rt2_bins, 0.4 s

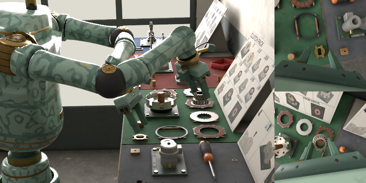R 645 -120 997, 32 22 -92, 58 -82 0, 47. L 444 -153 900, 39 -13 -91, -35 -94 -2, 56. Base. Camera 470 -1547 1499, -2 95 -33, 100 1 -3

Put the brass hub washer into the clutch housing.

0 128 128 128 128 128 128 186 128 128 125 128 128 129 124 128 128 128
